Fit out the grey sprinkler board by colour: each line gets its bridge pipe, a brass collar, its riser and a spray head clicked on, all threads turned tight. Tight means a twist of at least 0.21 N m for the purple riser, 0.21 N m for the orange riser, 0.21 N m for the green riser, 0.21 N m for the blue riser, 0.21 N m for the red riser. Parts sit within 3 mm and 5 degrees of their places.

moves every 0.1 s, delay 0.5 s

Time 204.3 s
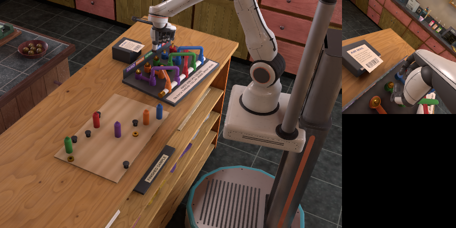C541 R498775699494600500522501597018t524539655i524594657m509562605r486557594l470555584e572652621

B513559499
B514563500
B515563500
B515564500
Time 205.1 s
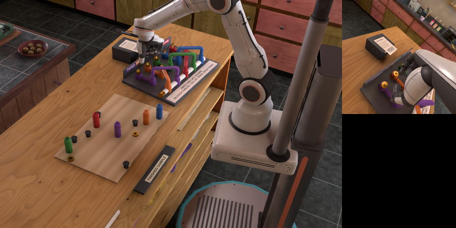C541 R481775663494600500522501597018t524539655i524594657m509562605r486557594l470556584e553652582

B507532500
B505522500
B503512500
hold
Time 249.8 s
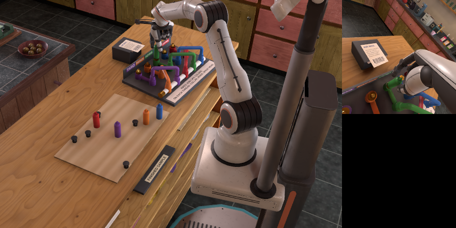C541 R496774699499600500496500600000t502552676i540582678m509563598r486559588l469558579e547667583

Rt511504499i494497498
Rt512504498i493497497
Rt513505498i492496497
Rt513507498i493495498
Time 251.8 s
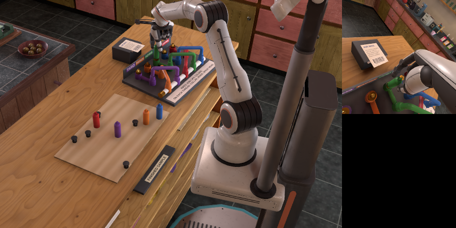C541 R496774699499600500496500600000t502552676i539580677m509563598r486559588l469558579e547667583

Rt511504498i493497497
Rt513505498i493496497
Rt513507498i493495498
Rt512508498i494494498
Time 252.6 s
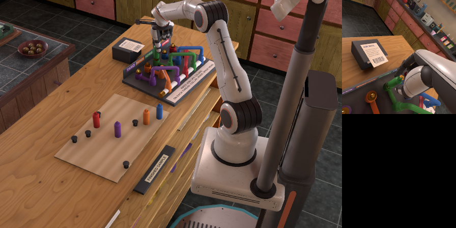C541 R496774700499600500496500600008t513545677i527587678m509563598r486559588l469558579e548667583

Rt496498499i505503499
Rt489502500i512498500
Rt484507500i516493500
Rt485510500i513491500
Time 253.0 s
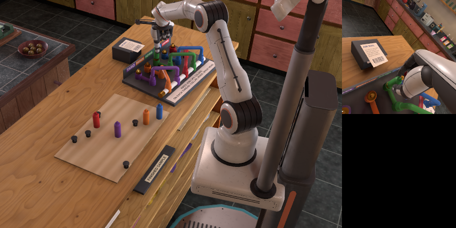C541 R496774699499600500496500600012t519543677i522590678m509563598r486559588l469558579e548667583

Rt493510500i505492500
Rt502510500i498492499
Rt508509499i495491498
Rt509506500
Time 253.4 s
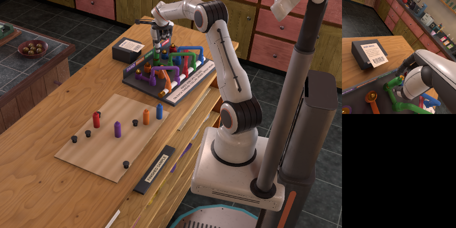C541 R496774699499600500496500600014t512542676i532591678m509563598r486559588l469558579e547667583

Rt508504500i496495499
Rt509503499i496496498
Rt509503499i494496498
Rt511503498i494496497
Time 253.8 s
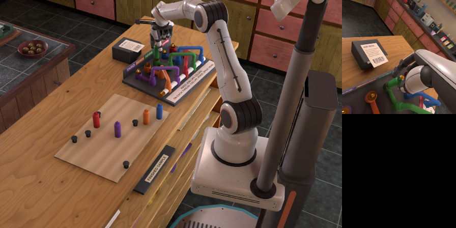C541 R496774699499600500496500600000t503553676i539580678m509563598r486559588l469558579e547667583

Rt512504498i493496497
Rt512506498i493495497
Rt512507498i493494498
Rt511508498i495493498
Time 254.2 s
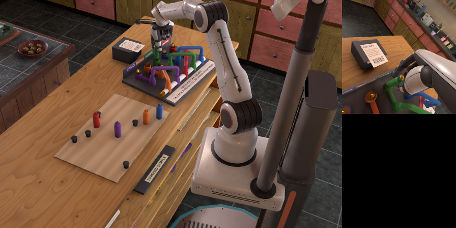C541 R496774700499600500496500600001t506550676i535582678m509563598r486559588l469558579e547667583

Rt506500500i496501500
Rt504498500i499503500
Rt502496500i500505500
R500499499t499498500i503503500
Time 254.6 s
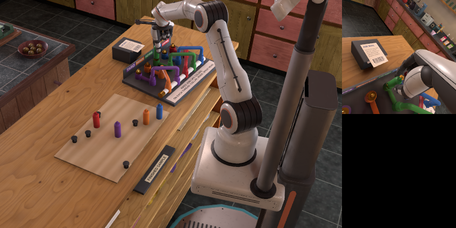C541 R496774699499600500496500600009t515545677i526587678m509563598r486559588l469558579e548667583

Rt491501500i509500500
Rt484506500i514495500
Rt484509500i515491500
Rt490509499i509491499
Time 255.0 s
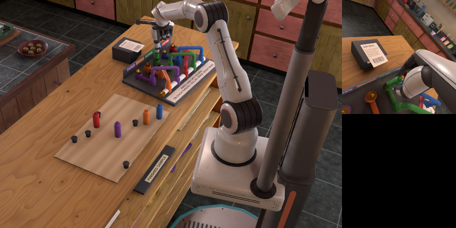C541 R496774699499600500496500600014t520542677i523591678m509563598r486559588l469558579e547667583

Rt499509499i501492499
Rt506509499i496491498
Rt508509499i495491498
Rt508505500i496495499
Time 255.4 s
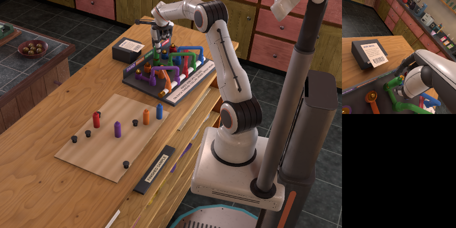C541 R496774699499600500496500600008t505546677i537587678m509563598r486559588l469558579e547667583

Rt508504500i495496499
Rt510504499i495497498
Rt511504499i494497498
Rt512505498i493497497
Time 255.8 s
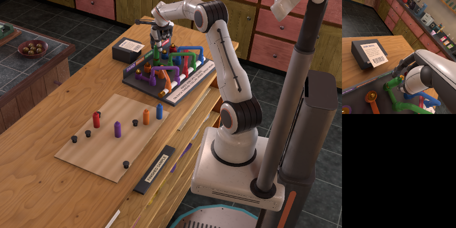C541 R496774699499600500496500600000t503553676i538580677m509563598r486559588l469558579e547667583

Rt513505498i493496498
Rt513507498i493495498
Rt511508498i494493498
Rt509509498
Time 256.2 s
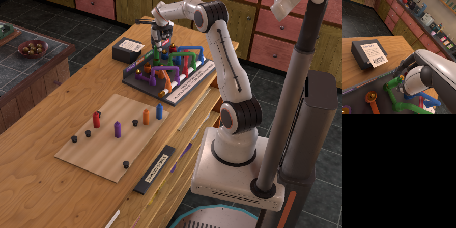C541 R496774700499600500496500600003t507549677i534583678m509563598r486559588l469558579e547667583

Rt504499499i498502499
Rt502497499i499505500
Rt500497499i501505500
Rt494499500i506502500
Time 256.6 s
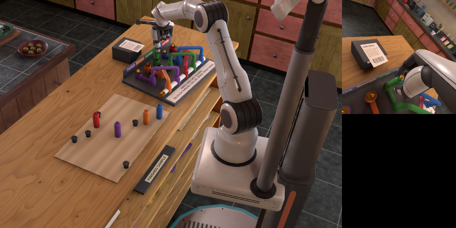C541 R497774700499600500496500600009t515545677i526587678m509563598r486559588l469558579e547667583

Rt487503500i513497500
Rt484508500i516492500
Rt488510500i512491500
Rt495509500i504492499
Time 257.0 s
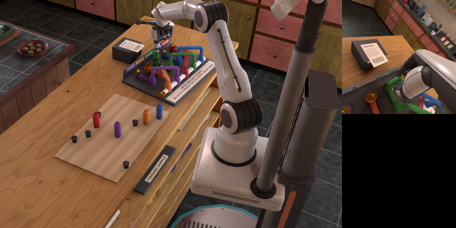C541 R496774699499600500496500600015t520541676i522592678m509563598r486559588l469558579e547667583

Rt503509499i497492498
Rt508509499i495491498
Rt509506500i496494499
Rt508505500i496495499
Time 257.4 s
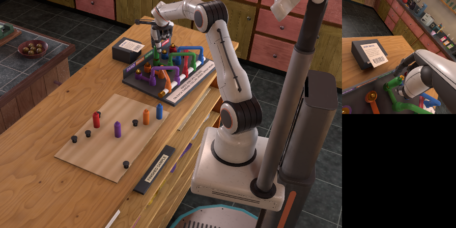C541 R496774699499600500496500600005t503547676i540585678m509563598r486559588l469558579e547667583

Rt509504499i495496498
Rt510504499i494497498
Rt511504498i493497497
Rt512505498i493496497
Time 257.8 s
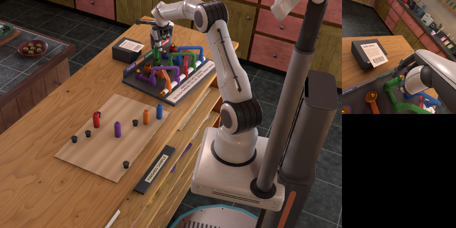C541 R496774699499600500496500600000t503553676i538580677m509563598r486559588l469558579e547667583

Rt512506498i493495498
Rt512508498i494494498
Rt511509498i496493498
Rt505500500i497501500
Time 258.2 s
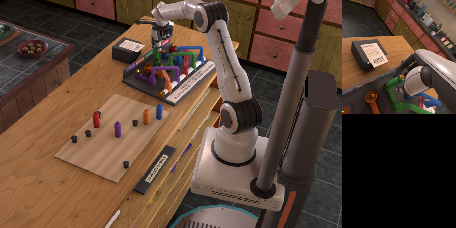C541 R496774700499600500496500600005t508548677i532584678m509563598r486559588l469558579e547667583

Rt503497499i499504500
Rt502497499i500505500
Rt497498500i504503500
Rt489501500i510499500
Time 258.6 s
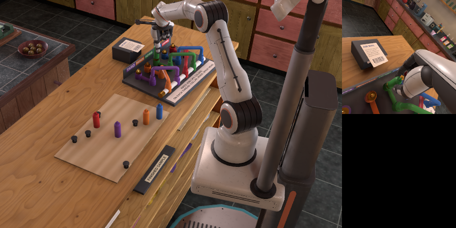C541 R497774700499600500496500600010t517544677i523588678m509563598r486559588l469558579e548667583

Rt484506500i515494500
Rt485510500i514491500
Rt492510500i507492500
Rt501509500i500492499
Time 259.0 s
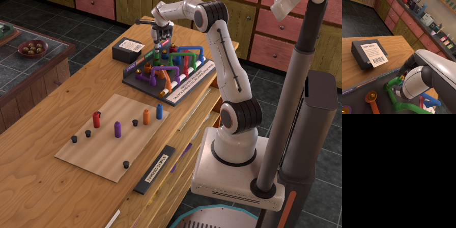C541 R496774699499600500496500600016t519541676i524592678m509563598r486559588l469558579e547667583

Rt507509499i495491498
Rt508508499i495491498
Rt508505499i496495498
Rt509504499i496496498
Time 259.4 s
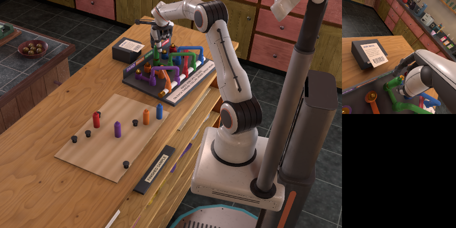C541 R496774699499600500496500600003t501549677i541584678m509563598r486559588l469558579e547667583

Rt510504499i495497498
Rt512504499i494497498
Rt511504499i493496498
Rt512505498i492495497
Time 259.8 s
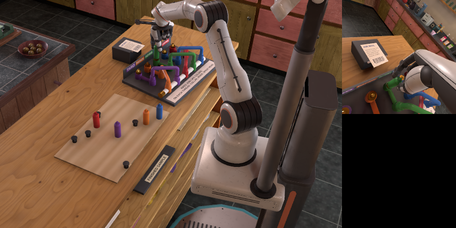C541 R496774699499600500496500600000t503552676i537580678m509563598r486559588l469558579e547667583

Rt512507498i493494498
Rt511508497i495493497
Ri497493498
Rt504499500i498503500
